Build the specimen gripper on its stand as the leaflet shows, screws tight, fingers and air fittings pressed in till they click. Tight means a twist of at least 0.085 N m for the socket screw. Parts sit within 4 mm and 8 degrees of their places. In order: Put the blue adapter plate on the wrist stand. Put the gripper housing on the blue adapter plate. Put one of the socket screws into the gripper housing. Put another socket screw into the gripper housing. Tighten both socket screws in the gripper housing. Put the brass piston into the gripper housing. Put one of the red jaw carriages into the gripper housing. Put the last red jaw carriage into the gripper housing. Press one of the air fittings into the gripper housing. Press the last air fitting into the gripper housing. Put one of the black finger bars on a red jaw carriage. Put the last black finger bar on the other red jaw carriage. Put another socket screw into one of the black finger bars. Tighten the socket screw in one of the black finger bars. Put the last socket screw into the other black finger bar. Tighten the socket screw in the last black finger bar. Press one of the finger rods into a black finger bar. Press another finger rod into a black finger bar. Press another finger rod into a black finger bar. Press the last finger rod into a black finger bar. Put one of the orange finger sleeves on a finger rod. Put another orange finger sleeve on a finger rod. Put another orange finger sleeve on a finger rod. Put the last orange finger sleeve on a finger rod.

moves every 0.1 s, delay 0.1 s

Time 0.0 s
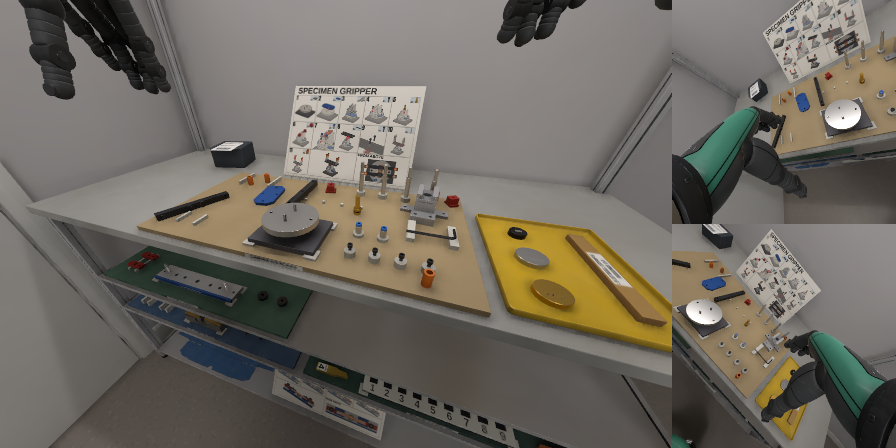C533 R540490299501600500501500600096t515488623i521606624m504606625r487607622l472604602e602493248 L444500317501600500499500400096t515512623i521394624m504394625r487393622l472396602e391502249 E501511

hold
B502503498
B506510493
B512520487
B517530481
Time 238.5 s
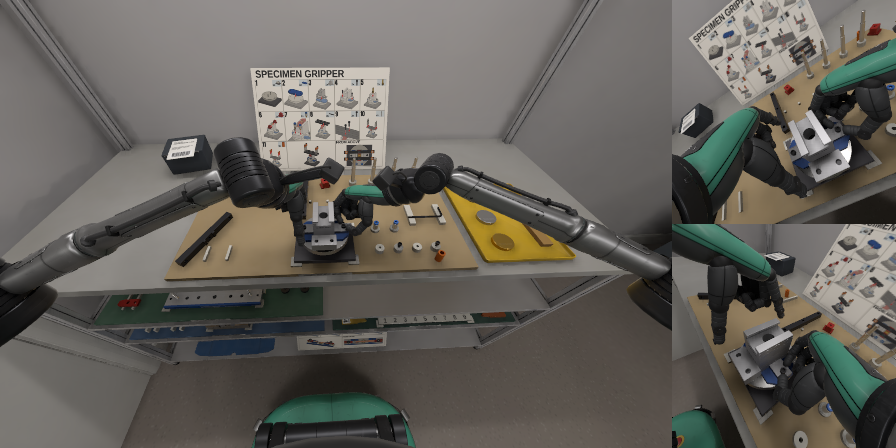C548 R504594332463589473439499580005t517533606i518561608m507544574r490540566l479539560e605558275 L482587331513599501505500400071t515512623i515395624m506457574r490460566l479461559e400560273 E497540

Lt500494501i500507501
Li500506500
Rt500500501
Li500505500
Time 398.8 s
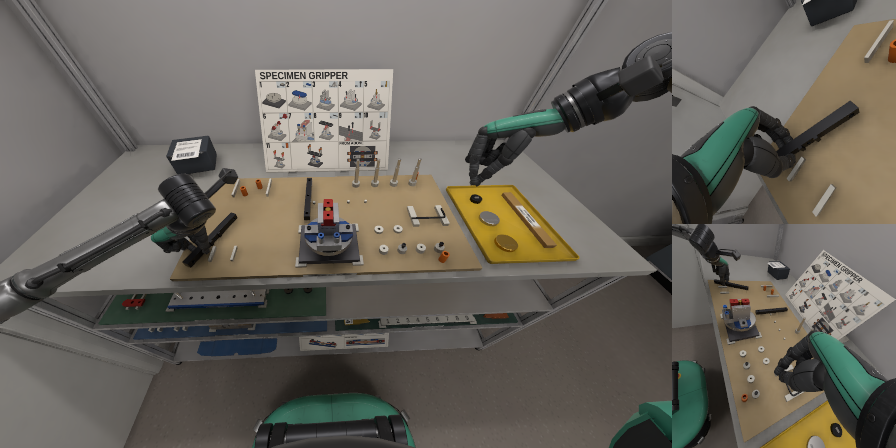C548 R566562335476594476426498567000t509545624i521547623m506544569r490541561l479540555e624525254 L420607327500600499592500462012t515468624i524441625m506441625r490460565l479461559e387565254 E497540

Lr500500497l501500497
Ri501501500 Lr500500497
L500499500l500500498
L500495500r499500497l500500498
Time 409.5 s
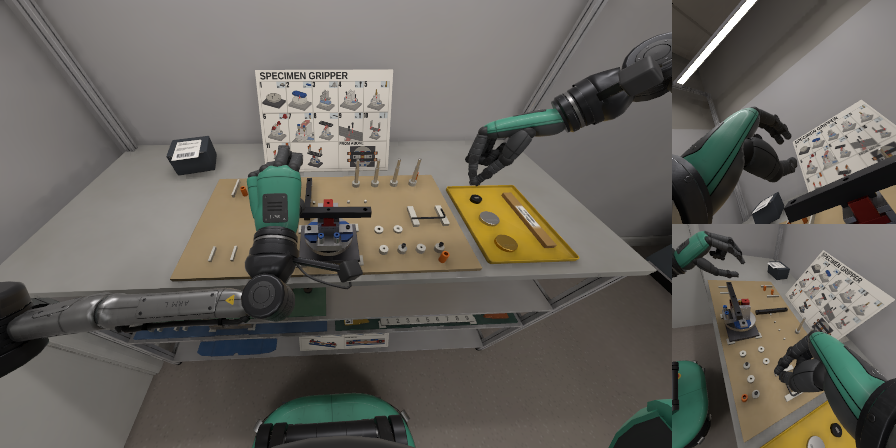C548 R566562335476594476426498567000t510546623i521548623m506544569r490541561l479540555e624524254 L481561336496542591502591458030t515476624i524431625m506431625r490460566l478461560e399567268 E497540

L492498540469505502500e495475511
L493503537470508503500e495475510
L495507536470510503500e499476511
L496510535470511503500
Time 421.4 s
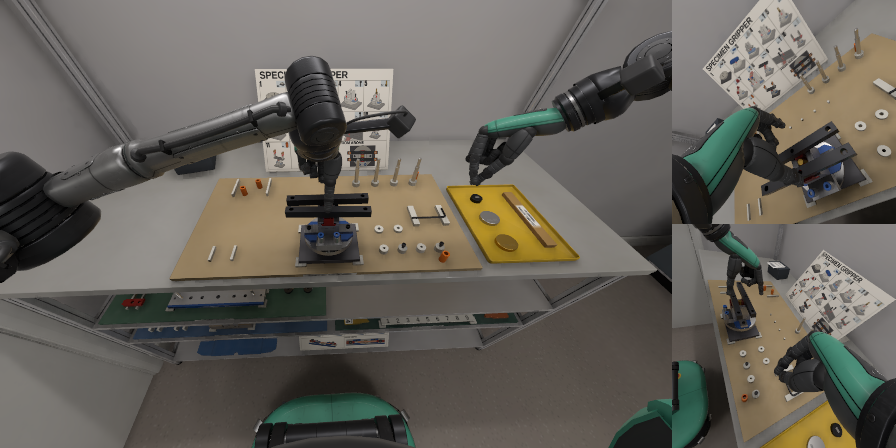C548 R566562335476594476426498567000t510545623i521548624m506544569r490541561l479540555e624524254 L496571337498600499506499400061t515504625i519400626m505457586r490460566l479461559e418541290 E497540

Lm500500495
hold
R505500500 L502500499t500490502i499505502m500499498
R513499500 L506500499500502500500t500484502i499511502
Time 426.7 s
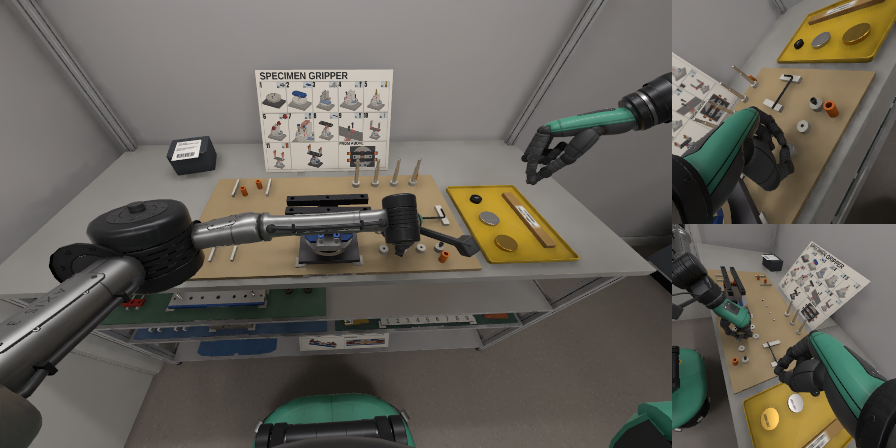C548 R593562337476594476426499567000t510545623i521548624m506544569r490541561l479540555e625526252 L540608329501600503454503411000t518465606i519445608m506457568r490460560l479460554e443557292 E497540

L500495500t500494498m500500497r500499497l500499498
L500492500
L499490500
L499490500m500499498r500499499l500499499
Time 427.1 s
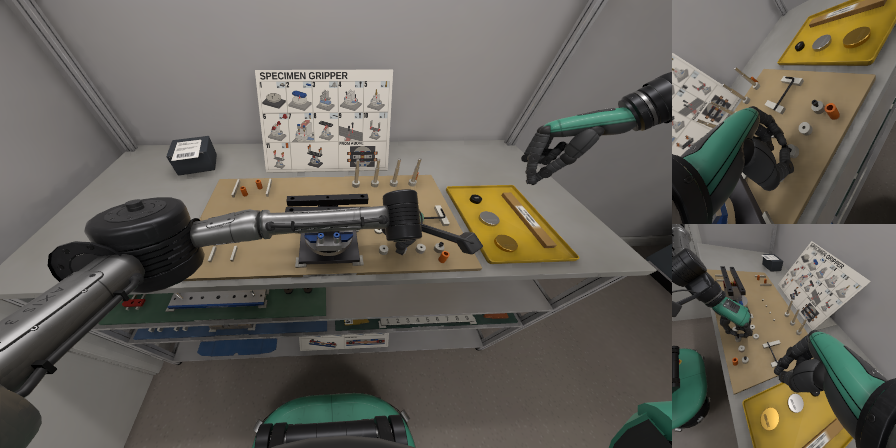C548 R593562337476594476426499567000t510545623i521548624m506544569r490541561l479540555e625526252 L540605329501600503454503411000t517464606i519445608m506457565r490459557l479459552e443556292 E497540

L500489500
L500488499
L500492499t501495497m500499499r499499499
hold
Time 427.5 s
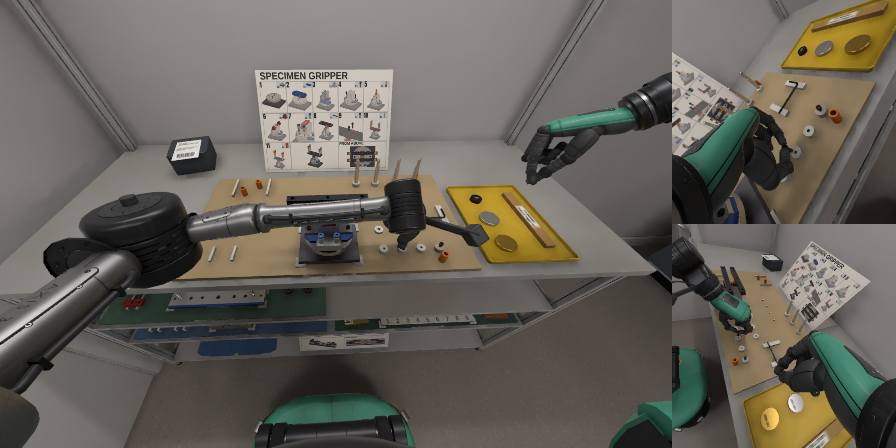C548 R593562337476594476426499567000t510545623i521548624m506544569r490541561l479540555e625526252 L540601329501600503454503411000t517464606i519445608m506455563r490458557l478459551e443554293 E497540

hold
L500490500
L500479500
L500466500e501482505
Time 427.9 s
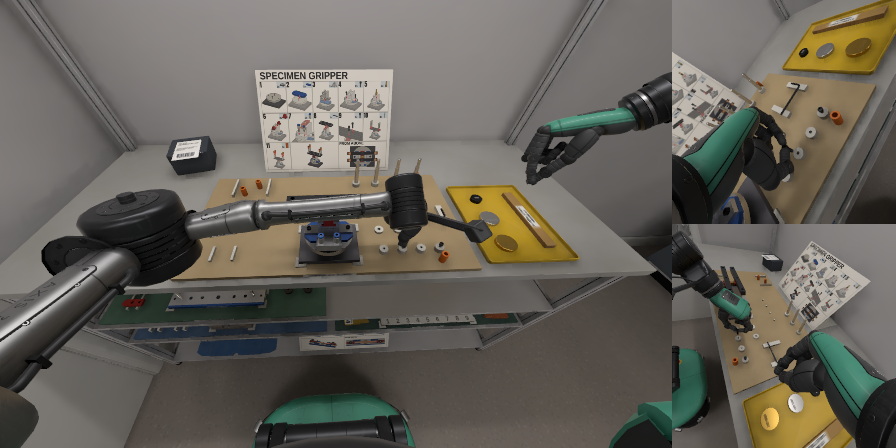C548 R593562337476594476426499567000t510545623i521548624m506544569r490541561l479540555e625526252 L539598329501600503454503411000t518464606i519445608m506455562r490458556l478458551e443554293 E497540

L500458500e501478506
L499453500e501477505
L494453499
L480463499500497501500
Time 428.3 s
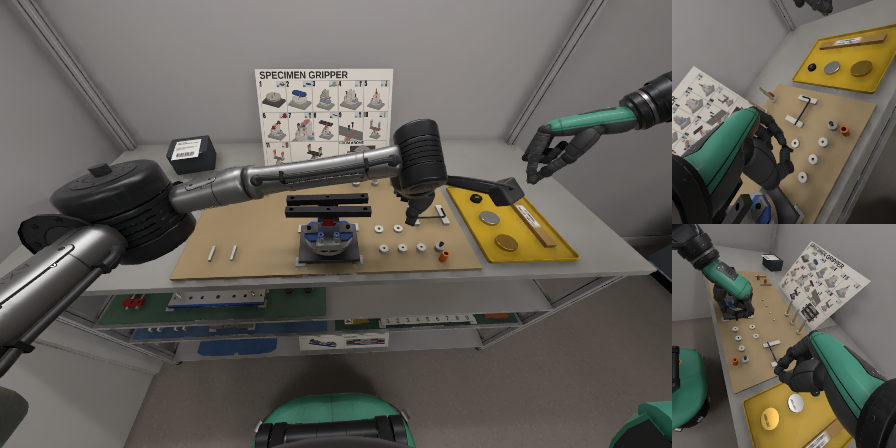C548 R593562336476594476426499567000t510545623i521548624m506544569r490541561l479540555e625526252 L539579329502600503454503411000t518464606i519445608m506455562r490458556l478458551e443545295 E497540

L464476500500493501500
L455484500499492500500
L451489500499492500500
L451491500499491501500e462496492
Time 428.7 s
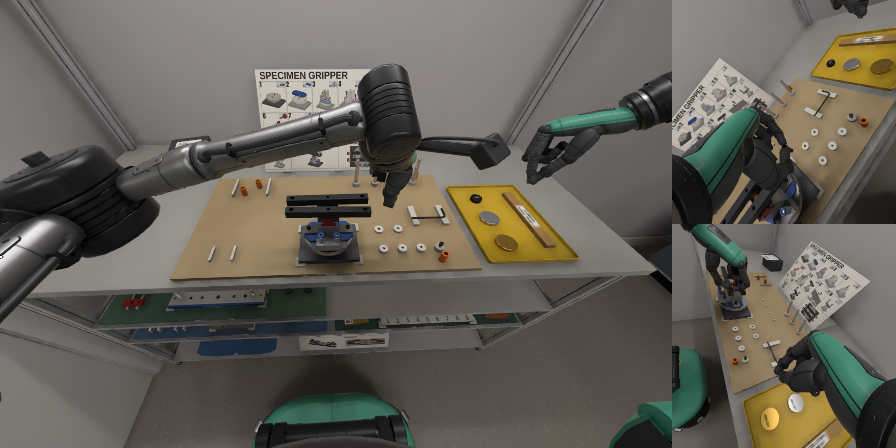C548 R593562336476594476426498567000t510545623i521548624m506544569r490541561l479540555e625526252 L524569329501600503463503407000t518464606i519445608m506455562r490458556l478458551e433541294 E497540

L451492500499491501500e464495490
L453492500499492501500e465497488
L457494499499493501500e469498487
L468499500499494501500
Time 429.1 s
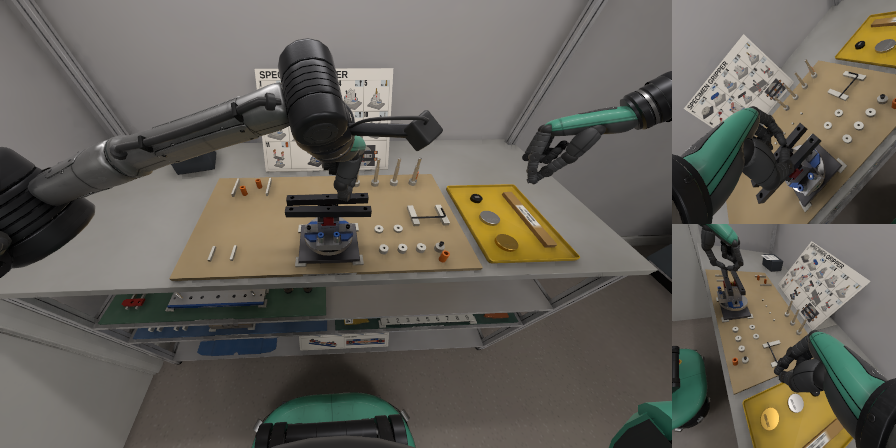C548 R593562336476594476426498567000t510545623i521548624m506544569r490541561l479540555e625526252 L503565329500600502474502403000t518464606i519445608m506455562r490458556l478458551e417540290 E497540

L480505500499496501500
L491505500
hold
hold
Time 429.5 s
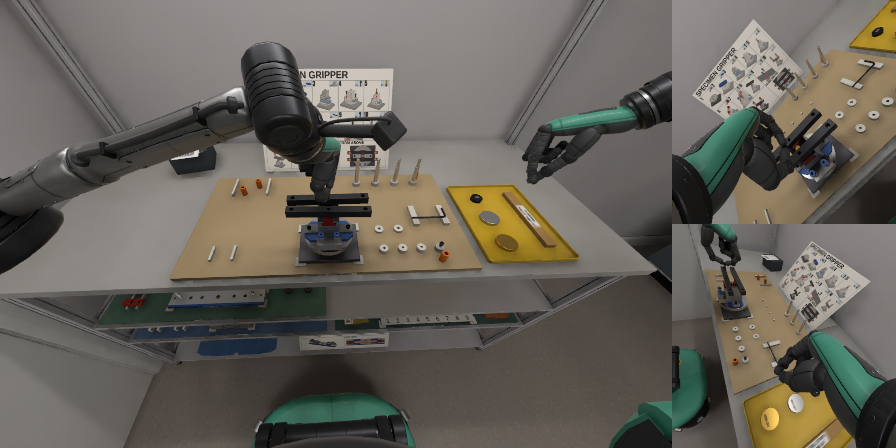C548 R593562336476594476426499567000t510545623i521548624m506544569r490541561l479540555e625526252 L496566329499600502479501402000t518464606i519445608m506455562r490458556l478458551e410540286 E497540

hold
L500505500
L500510500
L501512499
L501510499
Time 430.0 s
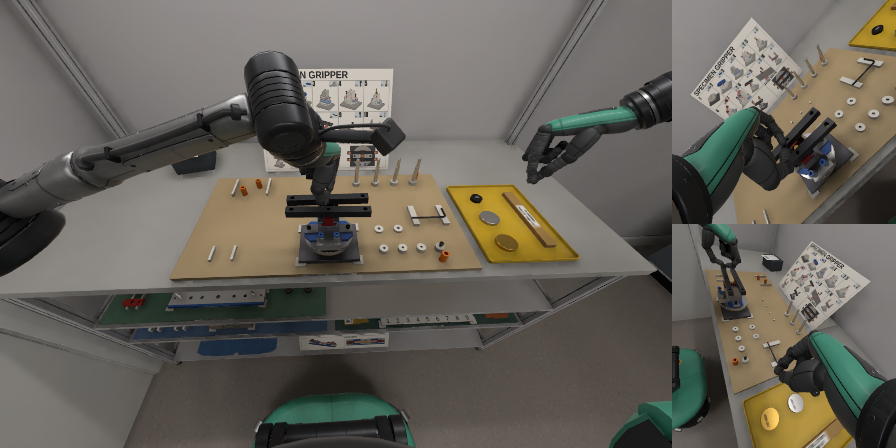C548 R593562336476594476426499567000t510545623i521548624m506544569r490541561l479540555e625526252 L496569329499600502479501402000t518464606i519445608m506455562r490458556l478458551e410541286 E497540

L500506499
hold
hold
hold
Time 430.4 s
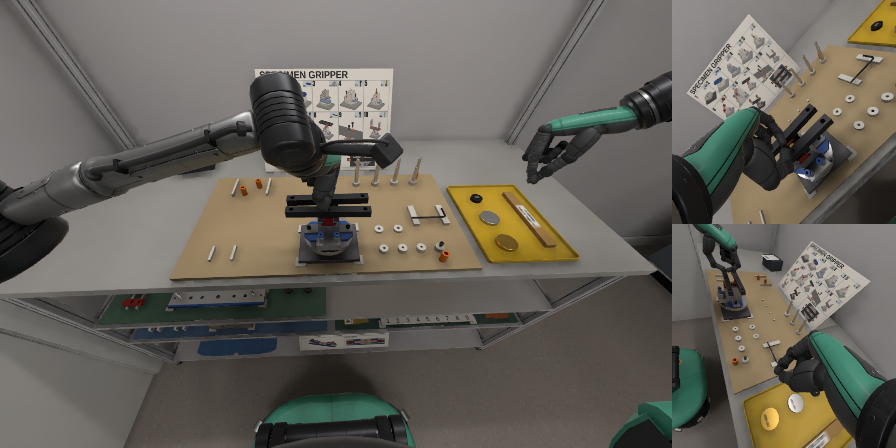C548 R593562336476594476426499567000t510545623i521548624m506544569r490541561l479540555e625526252 L496571328499600502479501402000t518464606i519445608m506455562r490458556l478458551e409543286 E497540

Rt502501500
hold
L500501501
L500502501
L500502501
L500502500
L500503500
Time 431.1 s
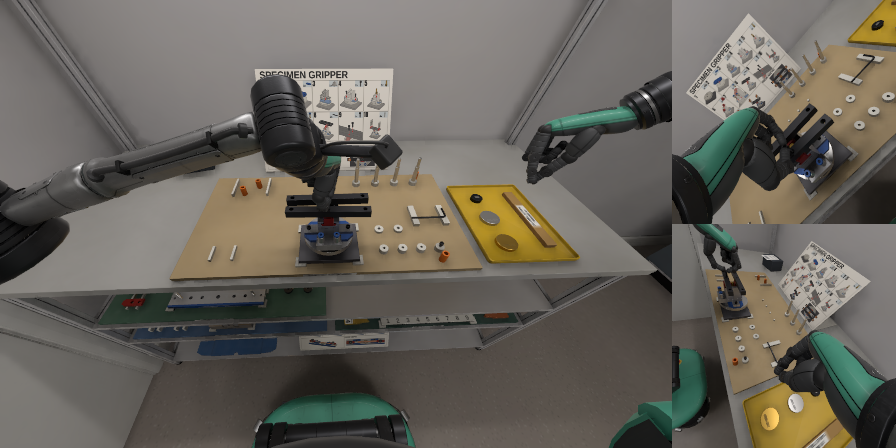C548 R593562336476594476426499567000t510545623i521548624m506544569r490541561l479540555e625526252 L496572329499600502479501402000t518464606i519445608m506455562r490458556l478458551e409543286 E497540

L500504500
L500504500
L500505499
L500506499
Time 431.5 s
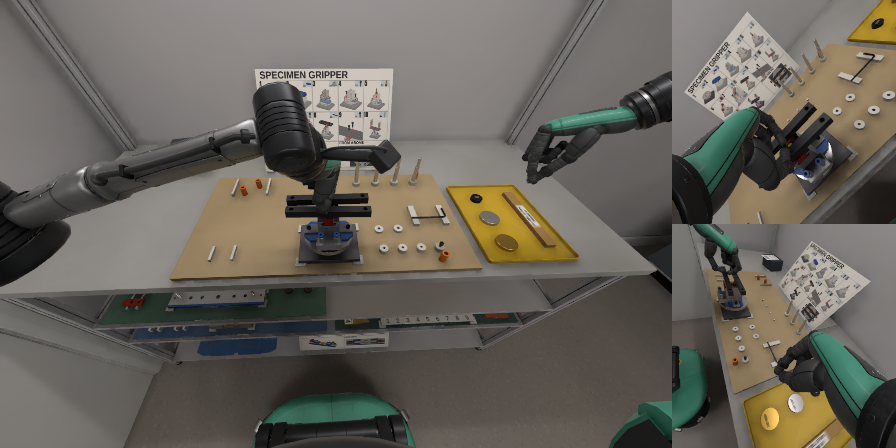C548 R593562336476594476426499567000t510545623i521548624m506544569r490541561l479540555e625526252 L496574329499600501479501402000t518464606i519445608m506455562r490458556l478458551e409544286 E497540

L499505500
hold
L500501500
hold
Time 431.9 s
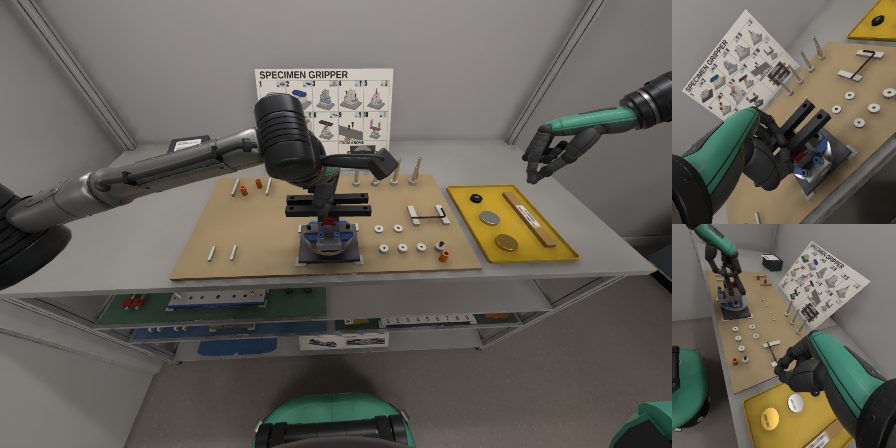C548 R593562336476594476426499567000t510545623i521548624m506544569r490541561l479540555e625526252 L496576329499600502479501402000t518464606i519445608m506455562r490458556l478458551e409545285 E497540

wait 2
Lt501496498i500504498r500499500
Lt500499499i500501499r500499500
Lt500501500i500499500r500501500
Lt500501500i500498500r500501500
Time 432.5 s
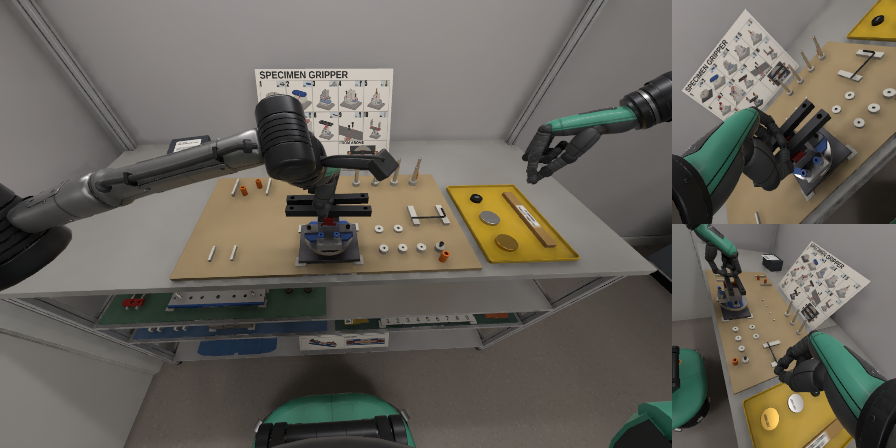C548 R593562336476594476426499567000t510545623i521548624m506544569r490541561l479540555e625526252 L496576329499600502479501402000t518465606i519445608m506455562r490457556l478458551e409545285 E497540

Lt500502500i500498500
Lt500503500i500497500
Lt500504500i500497500
Lt500502500i499496500m500501503r500501502l500501501
